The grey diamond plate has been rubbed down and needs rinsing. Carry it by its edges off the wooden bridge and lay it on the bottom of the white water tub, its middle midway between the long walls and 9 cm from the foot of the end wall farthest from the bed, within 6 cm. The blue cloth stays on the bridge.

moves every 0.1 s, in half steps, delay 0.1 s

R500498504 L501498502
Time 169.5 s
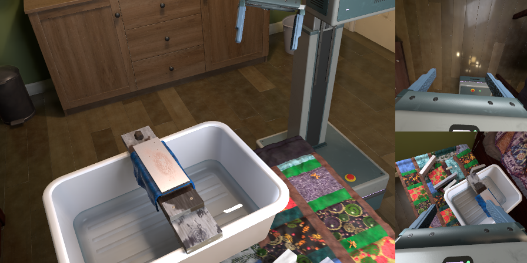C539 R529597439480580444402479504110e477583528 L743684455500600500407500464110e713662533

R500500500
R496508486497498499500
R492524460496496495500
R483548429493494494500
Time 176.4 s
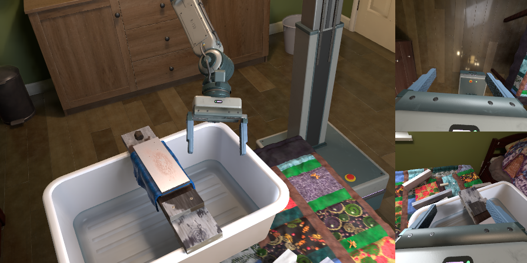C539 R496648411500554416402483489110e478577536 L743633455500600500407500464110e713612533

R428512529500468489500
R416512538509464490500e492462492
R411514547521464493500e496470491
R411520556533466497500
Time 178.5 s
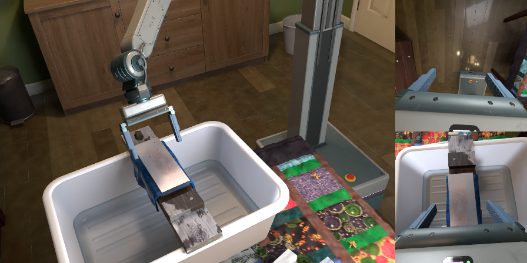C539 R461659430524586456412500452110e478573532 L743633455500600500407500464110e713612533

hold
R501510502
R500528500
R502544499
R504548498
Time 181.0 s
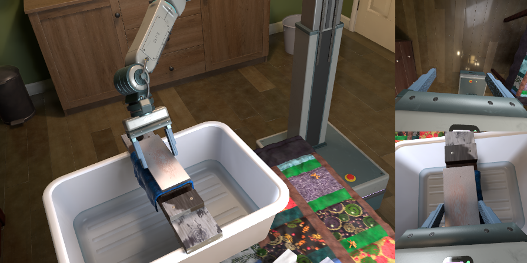C539 R462666429524587456412500453076e482582531 L743633454500600500407500464110e713612533

R517456508
hold
hold
hold
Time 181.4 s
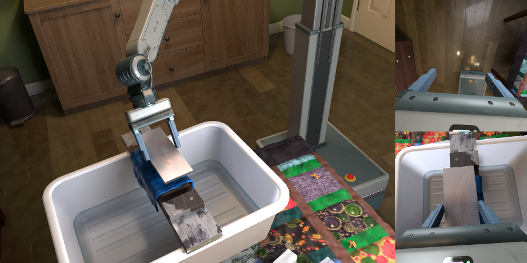C539 R464662429524587456412500453076e479576532 L743633455500600500407500464110e713612534

hold
hold
R503486507
hold
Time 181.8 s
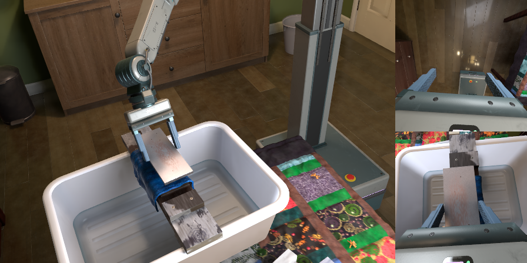C539 R464662429524587456412500453076e479576532 L743633454500600500407500464110e713612533

hold
hold
hold
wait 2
R517486508
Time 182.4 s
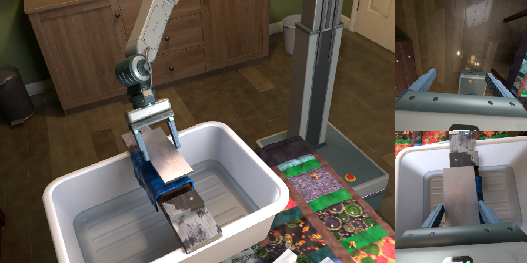C539 R464662429524587456412500453076e479576532 L743633454500600500407500464110e713612533

R534486509
R559482512498500501500
R580482514
R598484515
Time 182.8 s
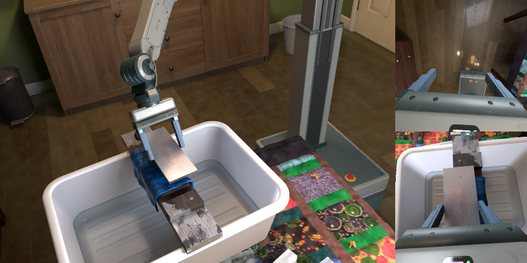C539 R470661429523587456412500453076e477569532 L743633454500600500407500464110e713612533

R610490518
R613506519
R607522517499500498500
R591546515
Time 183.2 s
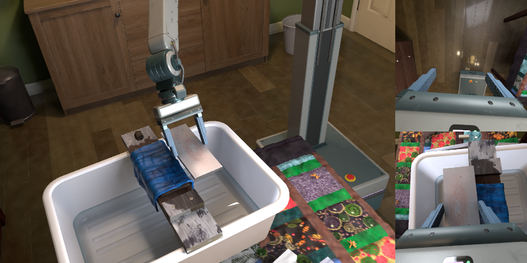C539 R489663432523587456412500453076e476564532 L743633454500600500407500464110e713612533

R574566510497502499500
R551584508
R535596505
R521602504
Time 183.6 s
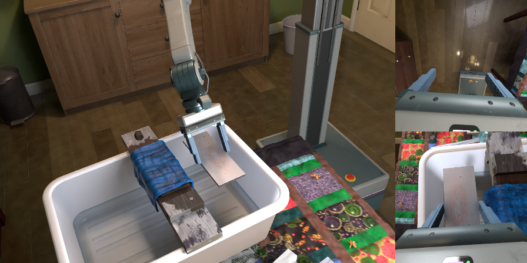C539 R497675433523586455411500454076e482588539 L743633455500600500407500464110e713612533

R514606503
R508606503
R504606505
R502598506
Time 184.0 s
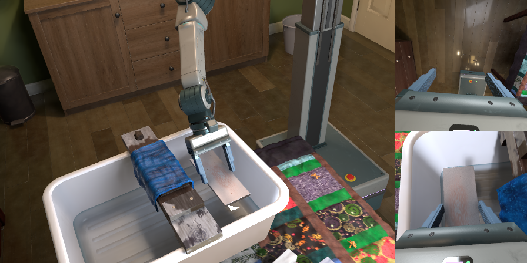C539 R499696432523586455411500454076e494608539 L743633454500600500407500464110e713612533

R501590506
R501574506
R501562506
R502552504
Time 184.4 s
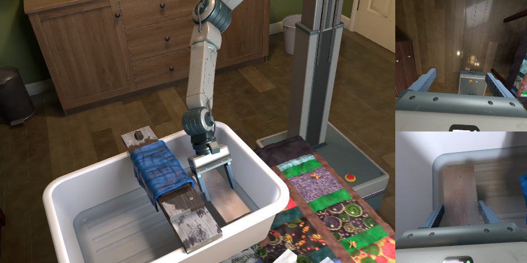C539 R499709432523586455411500454076e504618534 L743633454500600500407500464110e713612533

R502546504
R500538504
R500528504
R500520504
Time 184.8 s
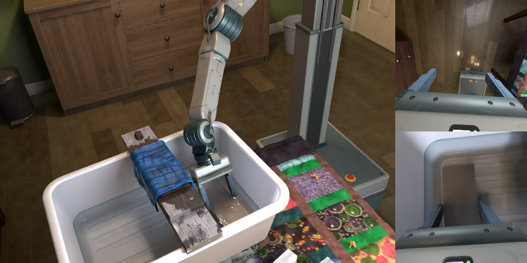C539 R499719432523586455411500454076e511621530 L743633454500600500407500464110e713612533

R502514506
hold
R502498504
hold
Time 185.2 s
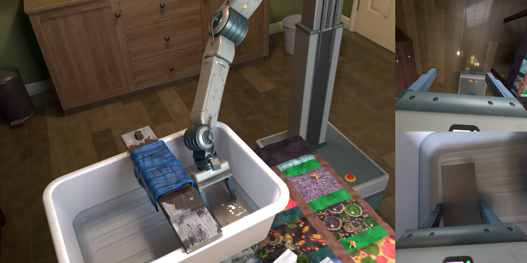C539 R499721432523586455411500454076e513622527 L743633455500600500407500464110e713612533

hold
hold
R501500502501500502518
hold
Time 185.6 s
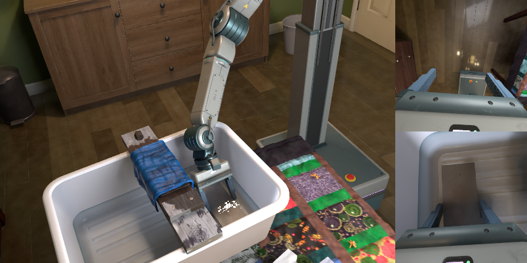C539 R499721433524586455411500454076e513622527 L743633455500600500407500464110e713612533

hold
R501496502
R501478502
R501456502
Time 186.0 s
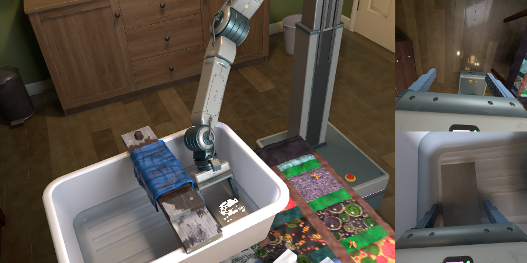C539 R499721432523587456411500454094e513622528 L743633455500600500407500464110e713612533

R499422503
R501392502
R502372504
R503360503
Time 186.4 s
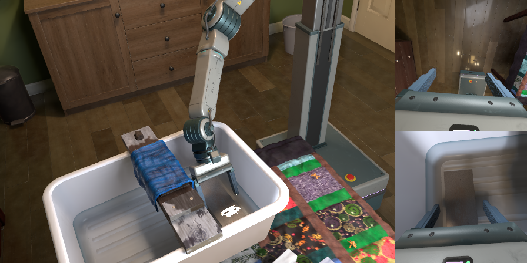C539 R499709432522587455411499454094e502615536 L743633455500600500407500464110e713612533

R505356502
R505354502
R506356504
R506362504
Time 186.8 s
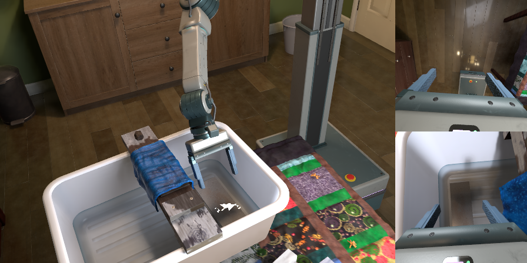C539 R499684432522587455411499454094e486597539 L743633455500600500407500464110e713612533

R506386504
R506412504
R505446502
hold
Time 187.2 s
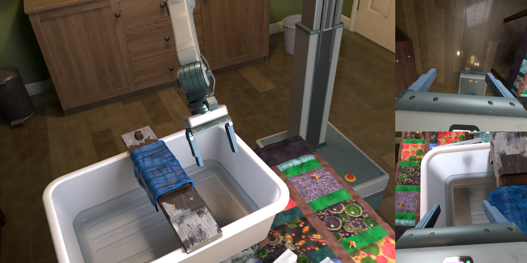C539 R499668432522587455411499454094e478577536 L743633455500600500407500464110e713612533

hold
hold
hold
hold
